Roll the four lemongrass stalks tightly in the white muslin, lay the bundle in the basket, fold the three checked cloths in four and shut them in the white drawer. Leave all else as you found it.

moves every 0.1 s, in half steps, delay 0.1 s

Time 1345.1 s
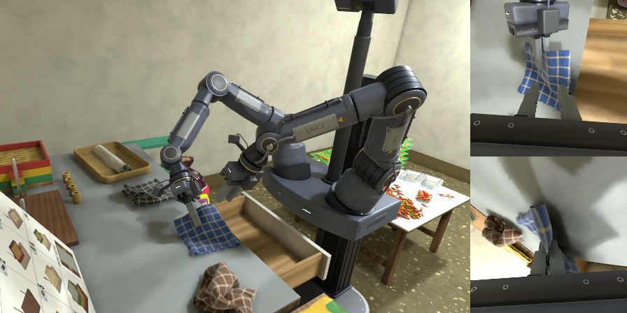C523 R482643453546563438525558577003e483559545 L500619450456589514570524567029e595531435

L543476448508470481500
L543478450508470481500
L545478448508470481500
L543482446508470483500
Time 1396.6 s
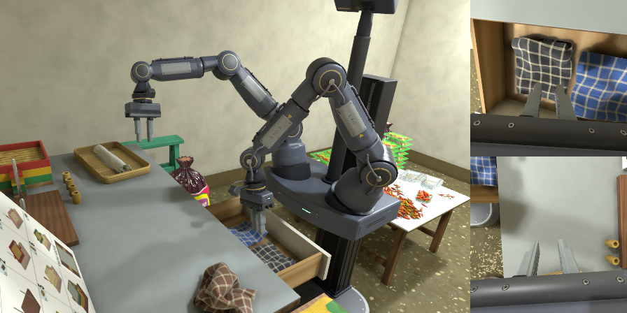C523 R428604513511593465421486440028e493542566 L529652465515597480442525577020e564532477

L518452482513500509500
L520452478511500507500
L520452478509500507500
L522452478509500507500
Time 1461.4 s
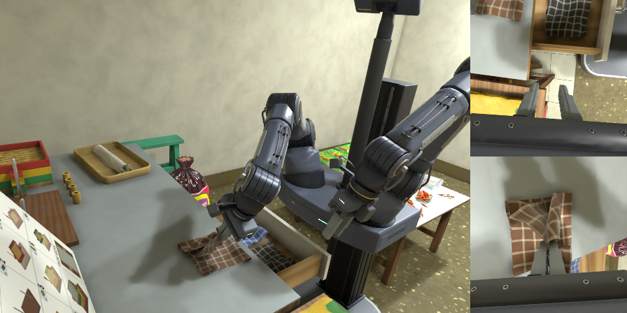C523 R499635428464586536451450572002e539559480 L566617414471595511579517559030e641520440

R505526494522502522500
R509532495518502522500
R506526499512502517500
R504514500509502511500
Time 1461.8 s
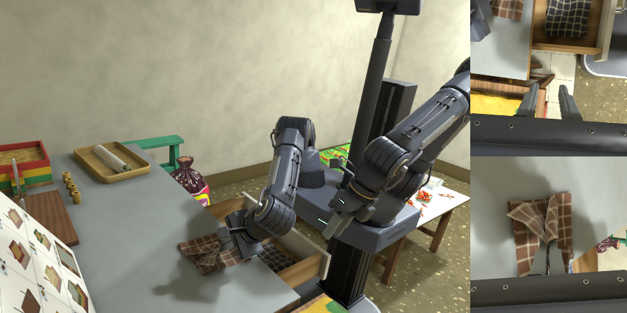C523 R501641427452573548462433564002e546574471 L566617414471595511579517559030e641520440

R502506500
hold
hold
hold
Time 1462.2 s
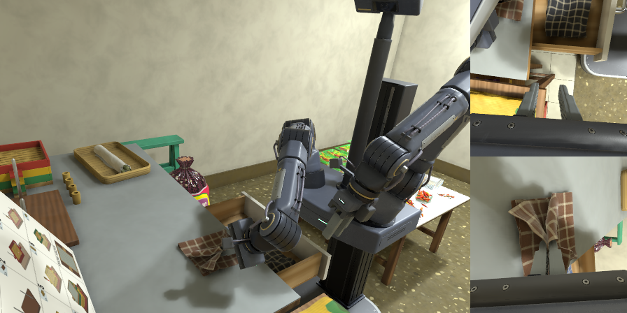C523 R501643426449569552466429561002e548580469 L566617414471595511579517559030e641520440

hold
hold
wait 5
R500508502496500500500
R502514500494500497500
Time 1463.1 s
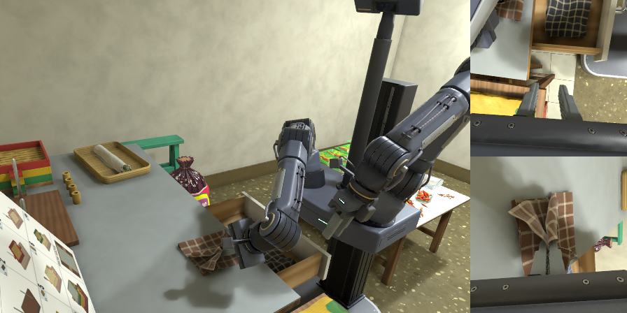C523 R501644426449569551466429561002e548580469 L566617414471595511579517559030e641520440

R502512500
R502502502498498498500
hold
hold
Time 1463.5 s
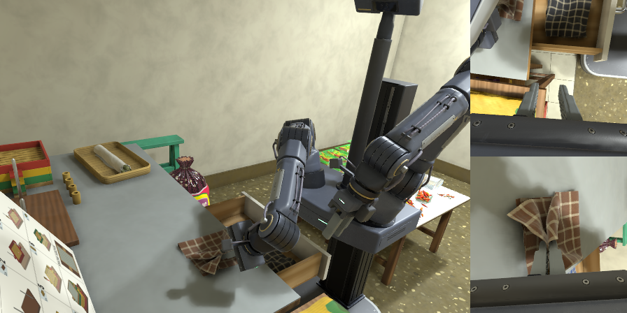C523 R501646426450571549464431563002e547579469 L566617414471595511579517559030e641520440

hold
R500498502
hold
R500498502500500500514
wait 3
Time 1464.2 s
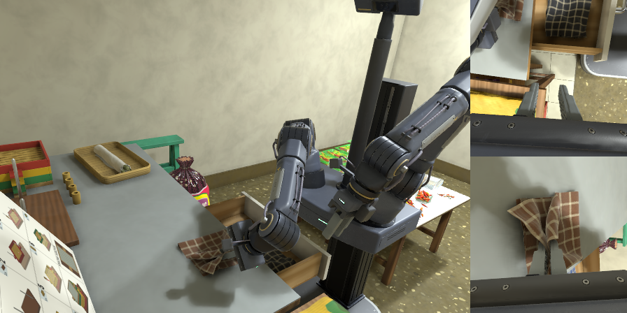C523 R501646426450571549464431563012e547579469 L566617414471595511579517559030e641520440

hold
hold
hold
R509498491494500497500
R518496480491500493500
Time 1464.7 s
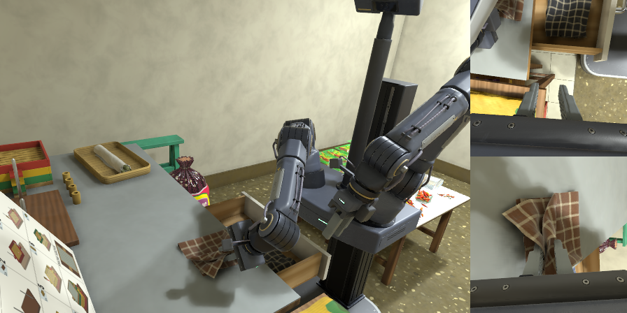C523 R501646426450571549464431563016e547579469 L566617414471595511579517559030e641520440

R527490468485498489500
R529482467479496486500
R524472474475496484500
R515464485474496480500
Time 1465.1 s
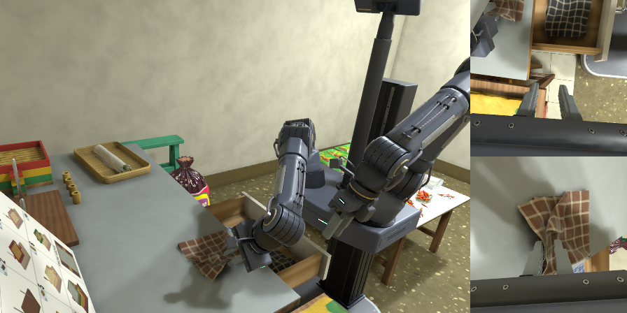C523 R506644420455579541458440569016e548577470 L566617414471595511579517559030e641520440

R506460497472496477500
R500454504472496477500
R493450509474496478500
R489448513474496476500e448432562
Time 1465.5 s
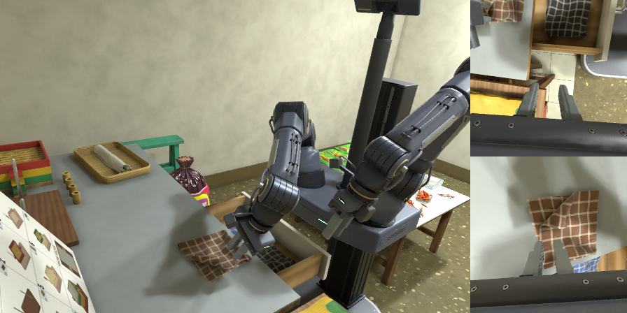C523 R508636418466591524449461577016e542561478 L566617414471595511579517559030e641520440

R485448515476496478500e448442563
R487452515478496480500
R491462513481496484500
R493474509487498489500
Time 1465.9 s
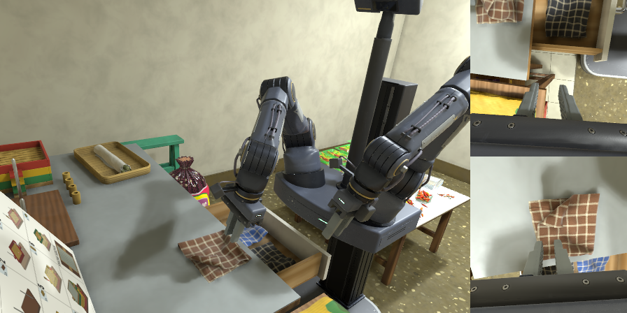C523 R505626420481598506442484580016e533548490 L566617414471595511579517559030e641519440

R497488506
hold
hold
R500498502
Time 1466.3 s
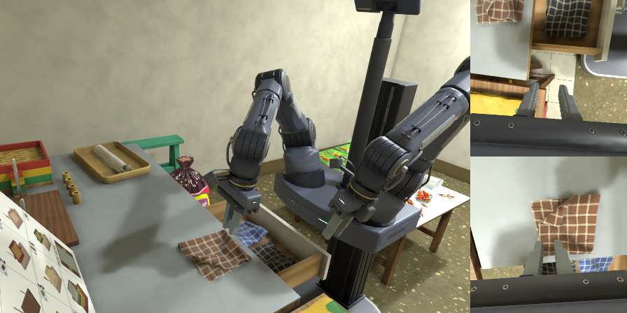C523 R504623421486599501441491580016e530545495 L566617414471595511579517559030e641519440

R500500502500498500484
R497506508498492500500
R495514514496486500500
R492520519494478499500
R492524523492472499500
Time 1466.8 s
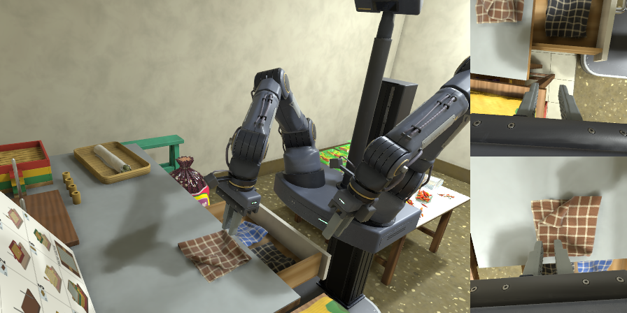C523 R504624422486599499437492577015e529544496 L566617414471595511579517559030e641519440

R492526525492470501500
R491528527492470501500
R494530526492468501500
R492530525490468499500
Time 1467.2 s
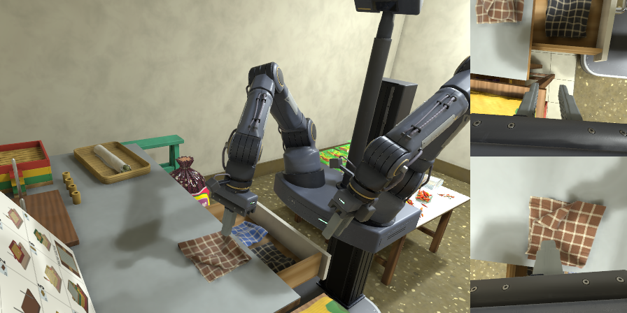C523 R502630426487599491422496562000e525541502 L566617414471595511579517559030e641519440

R492528525490468499500
R491528527492470501500
R492528525492470501500
R494530522492472499500
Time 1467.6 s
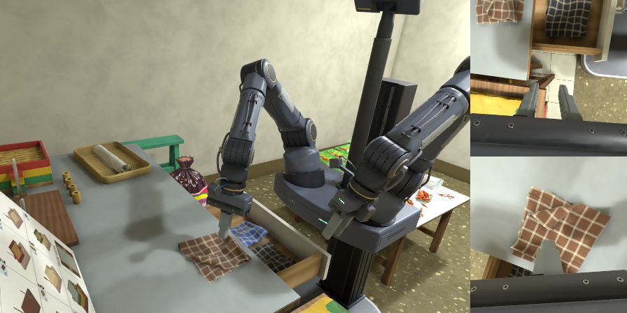C523 R500637431490598482410499543000e519541509 L566617414471595511579517559030e641519440

R495542516494482499500
R497548510
R497542506
R498526504
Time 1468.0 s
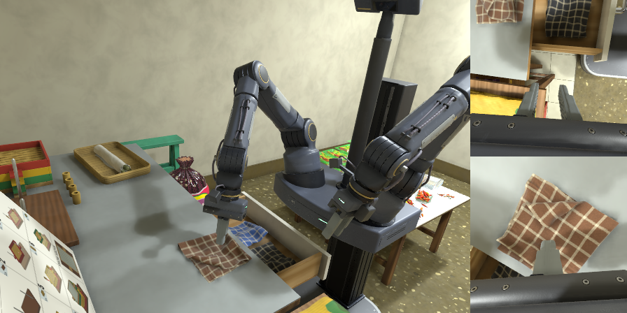C523 R499645434493597477405500530000e514543511 L566617414471595511579517559030e641519440

R498512504
hold
R500498502
hold
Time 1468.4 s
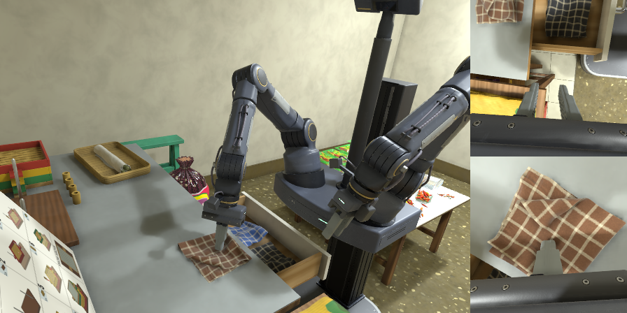C523 R498649435493597477405500531000e514545510 L566617414471595511579517559030e641519440

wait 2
R497498492
R494498479
R491500465
R488500457
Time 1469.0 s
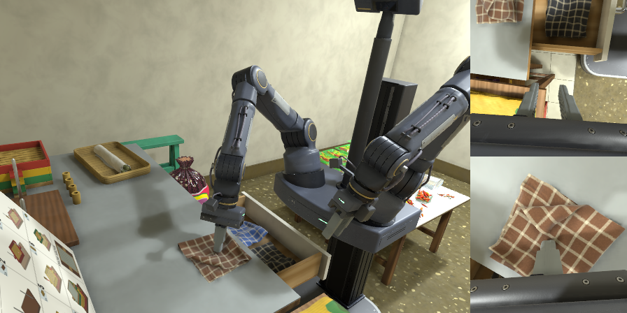C523 R497649432493597477405500531000e513546509 L566617414471595511579517559030e641519440

R484498452
R484498452
R486498455502500500500
R486498455
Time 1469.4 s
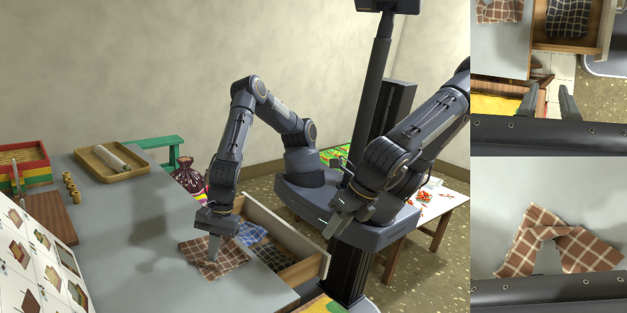C523 R494649422493597477405500531000e513552502 L566617414471595511579517559030e641519440

R486498453504500498500
R484500454506500499500
R486500455506500499500
R486496455504500498500
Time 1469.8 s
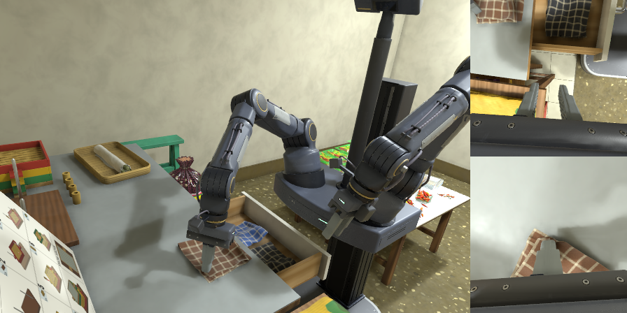C523 R491649413494598481405500531000e514561494 L566617414471595511579517559030e641519440

R487484465502500498500
R490472473502500500500
R495462488502504500500
R498458502502510500500
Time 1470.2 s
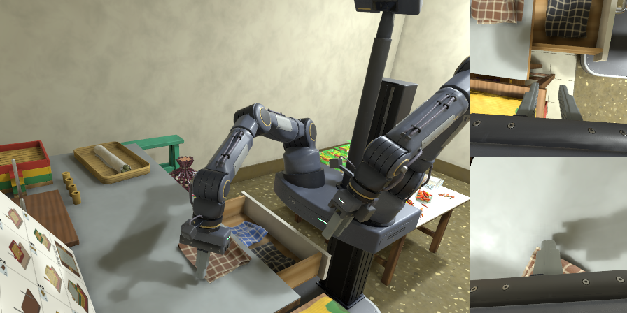C523 R489646404495599484405500531000e517570487 L566617414471595511579517559030e641519440

R500458522502518498500
R507460535504522498500
R508462539504526498500
R510462539504526498500
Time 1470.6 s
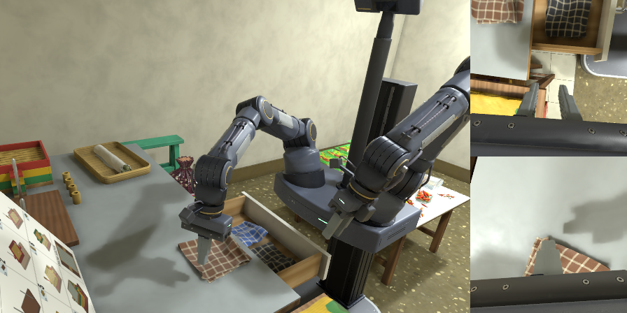C523 R489637408494599487410500543000e518565488 L566617414471595511579517559030e641519440

R508464539504526496500
R509466537504524496500
R506476527504518498500
R504484518502510498500
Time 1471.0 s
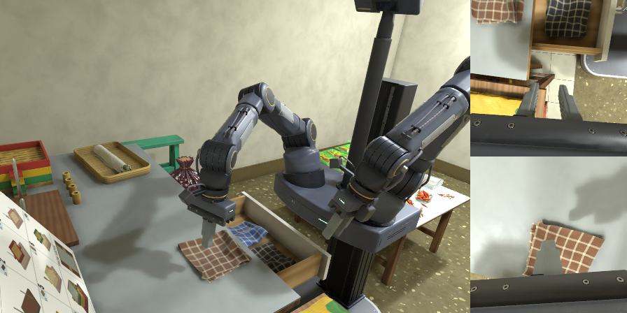C523 R491630416494599491419500559000e519556493 L566617414471595511579517559030e641519440

R503492510
R499496506500502500500
hold
hold
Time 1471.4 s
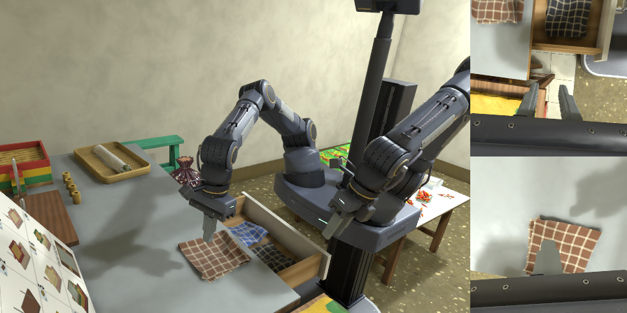C523 R491629417494599492421500561000e519554495 L566617414471595511579517559030e641519440

R507506511502504498528
R512516519502510496500
R515526530504518496500
R519534536507522495500
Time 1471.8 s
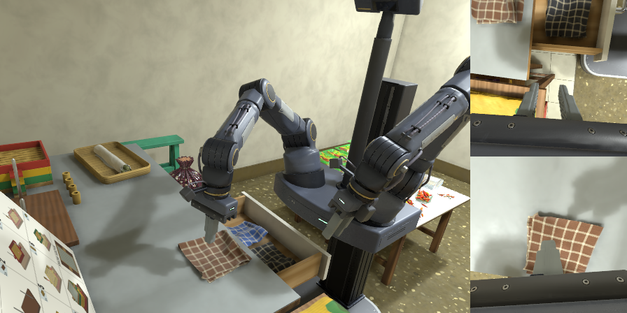C523 R493632419495600493424500565002e519553495 L566617414471595511579517559030e641519440

R523538538507522493500e491500509
R523538538507522493500
R521538532507522493500
R520540526507522493500
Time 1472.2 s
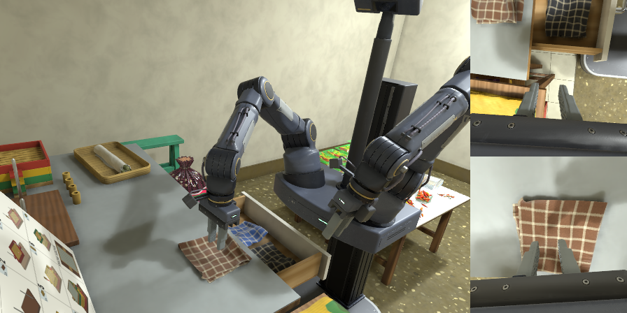C523 R497640427499600499436500577028e518552498 L566617414471595511579517559030e641520440

R518544522505520492500
R522540520505516492500
R532524523505508492500
R542506526505502494500
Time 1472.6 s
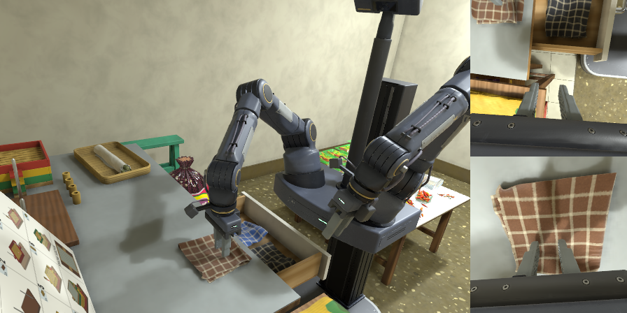C523 R501648431504600503446500584028e517554497 L566617414471595511579517559030e641520440

R548496528502500496500
R550494529
R550492529500500498500
R542486528
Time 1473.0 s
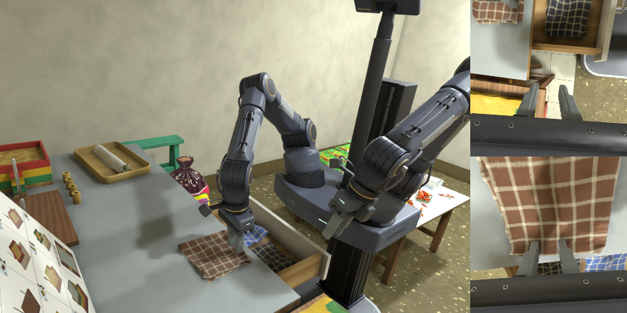C523 R511648437507600504447500585028e519549499 L566617414471595511579517559030e641520440

R526472526498500502500
R510460523498500504500
R490456519497498506500
R474460518498496504500
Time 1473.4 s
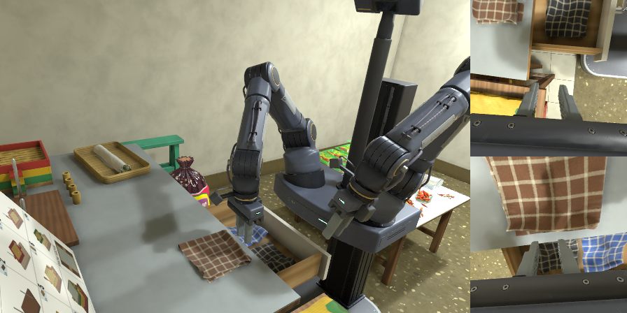C523 R515642441505600503447500585028e522542504 L566617414471595511579517559030e641520440

R463464515498496504500
R457466514498494504500
R455468514498494504500
R457468514498494502500
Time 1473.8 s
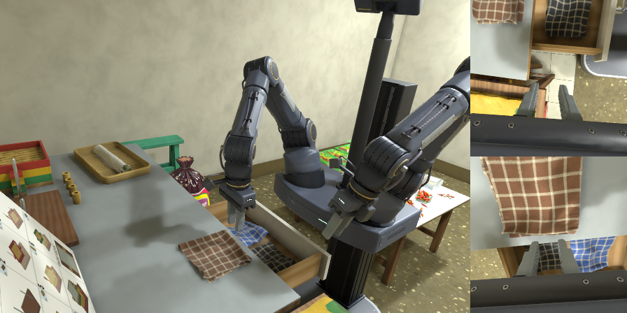C523 R507635444502600502443500582028e522538510 L566617414471595511579517559030e641520440

R459470514498494502500
R461472512498494504500
R469478509
R481484506500498502500
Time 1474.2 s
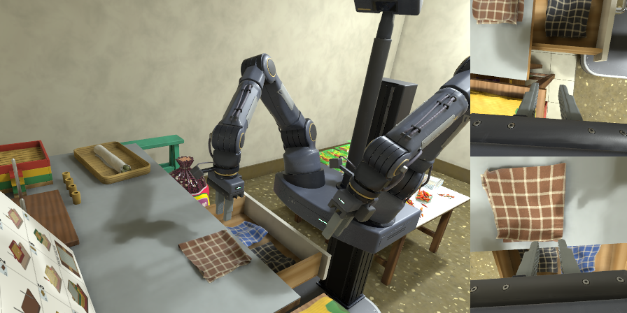C523 R499629446500600500440500580028e520537514 L566617414471595511579517559030e641520440

R492492503
hold
hold
hold
R493500507497504494518 L487502511498498498512
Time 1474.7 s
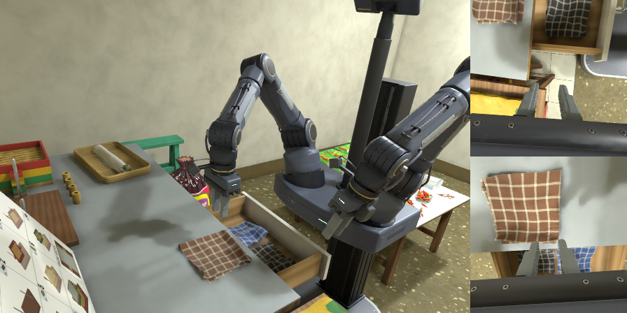C523 R497628447500600500440500580028e519537515 L566617414471595511579517559030e641520440

R485500511491508487500 L470506517
R474500516488512483500 L453510526496500496500
R472498518484516478500 L445514531497500494500
R470498521482518476500 L440516537497500492500
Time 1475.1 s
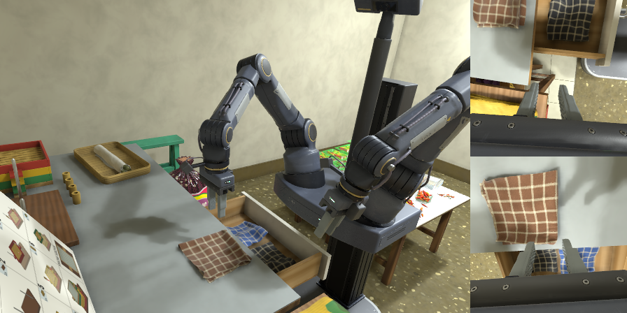C523 R494628448507600495444508583046e516538518 L560618417473596510579517560030e638521436

R468498521482520474500 L438516537497498494500
R468500521484518474500 L439514535497498494500
R468498521484518474500e458528542 L439514535497500494500
R468498519482518474500e460528543 L441516535497500494500
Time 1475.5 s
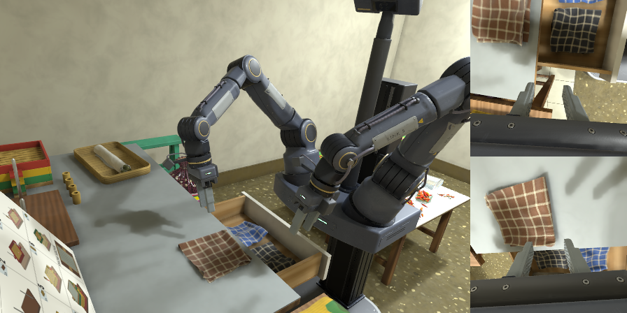C523 R487628452523595481459527587046e508541527 L547622424478597507579514560042e626523429

R468498519482520474500 L441516535497500494500
R468498519484518474500 L441514533497498494500
R468496519484518474500 L439514533497498494500
R468496519482518476500 L439518535497500494500
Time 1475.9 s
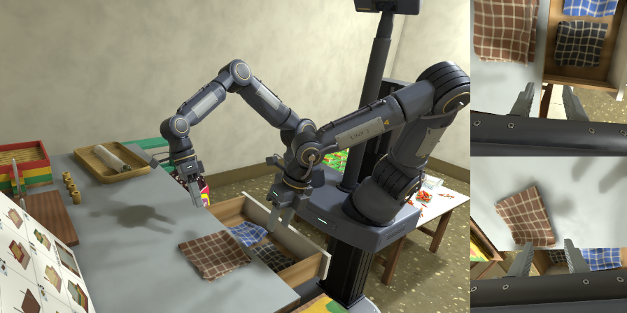C523 R480628456537587466477544587046e501547535 L534625431483598505579511560042e611527426

R470496517484518478500 L438520538497500494500
R476498516488514481500 L436526542497500494500
R481498510489510485500 L436530544495498493500
R485498509491508489500 L435534546495498493500
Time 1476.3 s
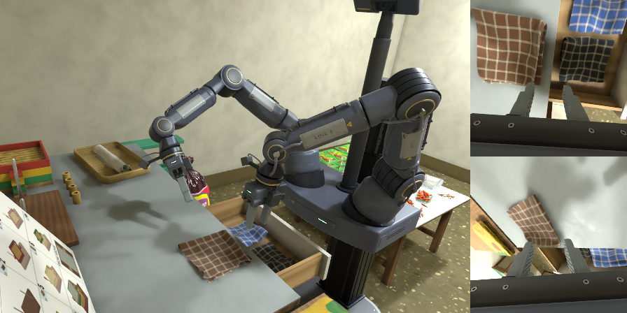C523 R474627460545576452496555583046e496552542 L521630439488599502580508560042e595532427

R485496511493508489500 L435536550495500493500
R485496509493508489500 L438534544495500493500
R487498509493508489500 L442532543494500495500
R491498505495506491500 L457522532496500498500
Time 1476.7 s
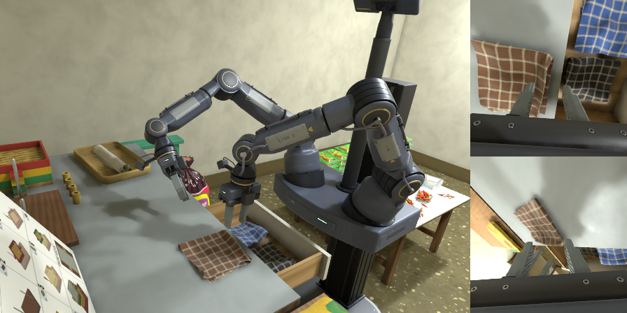C523 R470627462548569445505560580046e493556545 L507637448494600498580506560042e577540433

R496498504496504496500 L472514522498500498500
R500496500498502498500 L487506509
hold
hold
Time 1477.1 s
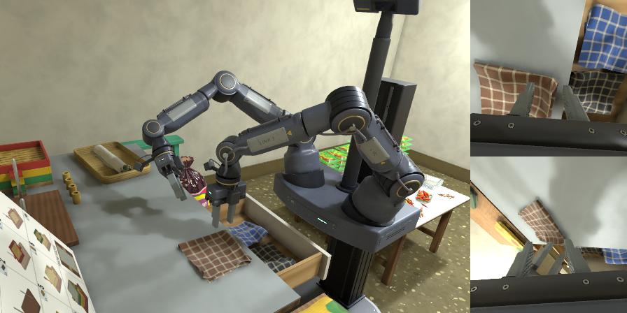C523 R468627462549565442511562578046e492558546 L500641453496600497580505560042e569545438

hold
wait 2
R504498498 L504498496
hold
R504498498
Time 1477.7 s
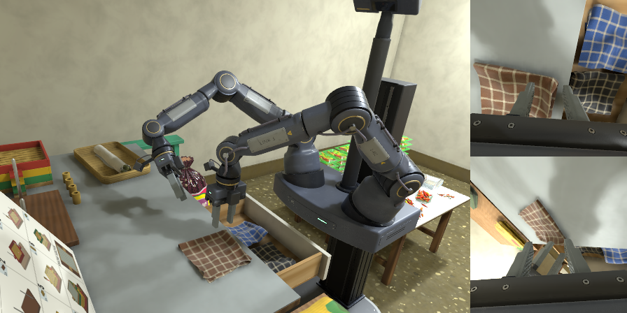C523 R468627462549565442511562578046e492558546 L500641453496600497580505560042e569545437

hold
hold
L504506500
L504514500
L504524500
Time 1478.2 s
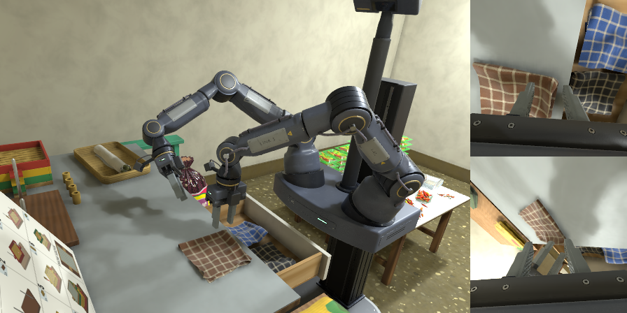C523 R469627462549565442511562578046e492558546 L500642453496600497580505560042e569545437

L502528500
L502530500
L502530500
L504524500
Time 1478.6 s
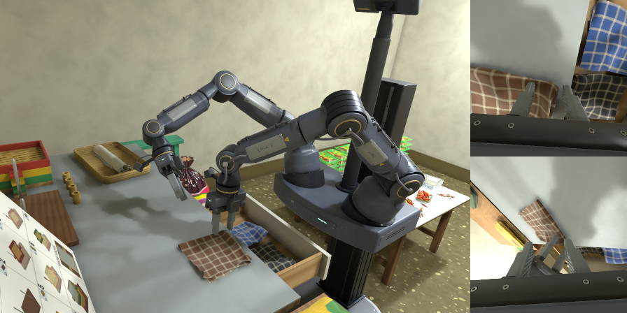C523 R469627462549565442511562578046e492558546 L500648453496600497580505560042e567547437

L504514498
hold
L502502500
hold
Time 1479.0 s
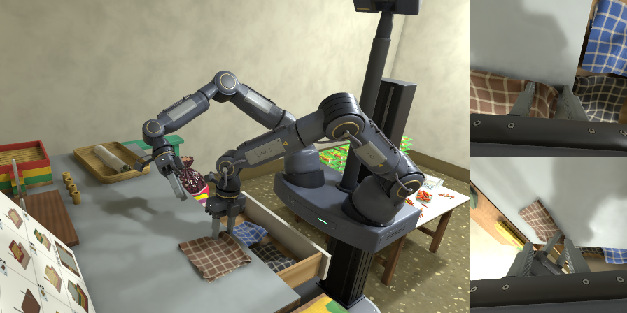C523 R469627462549565442511562578046e492558546 L500651453496600497580505560042e566549437

hold
hold
L502498500500500500492
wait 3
L502498498500500500492
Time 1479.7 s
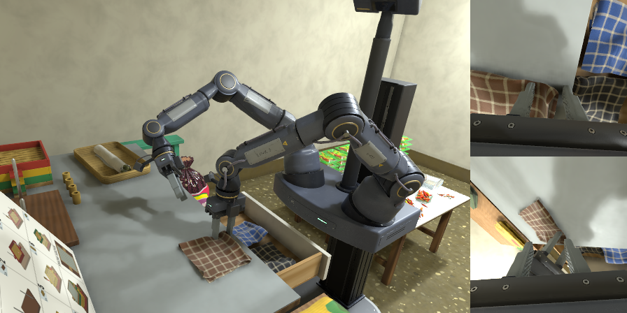C523 R469627462549565442511562578046e492558546 L500651453496600497580505560035e566549437

hold
L502500500500500500492
hold
L502498500500500500492
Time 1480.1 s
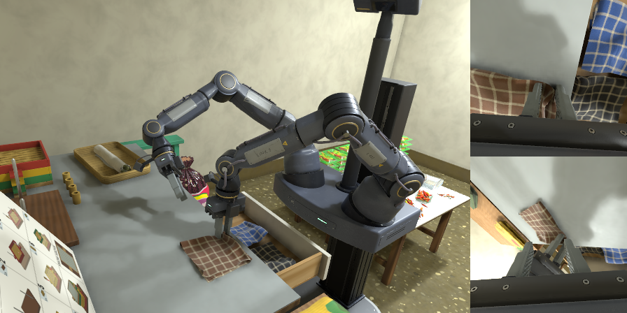C523 R469627462549565442511562578046e492558546 L500651453496600497580505560019e566549437

hold
L504498500500500502495
hold
L502500500500500500497
